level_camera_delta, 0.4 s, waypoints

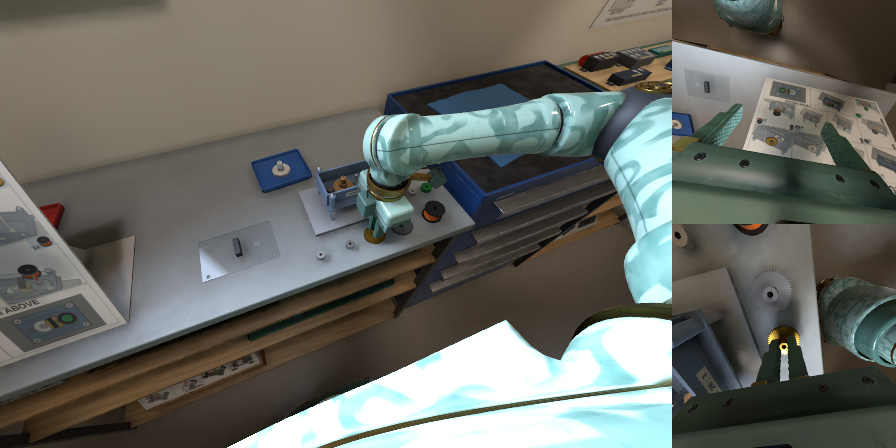R 83 432 289, 0 100 0, 37 0 -93, 11. L -422 173 88, 1 100 0, -94 1 -35, 110. Base. Head -21 55. Camera 1279, 0 82 57, 100 0 0

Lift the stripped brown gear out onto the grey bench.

R500500500500500500511 L500500500 B500500500
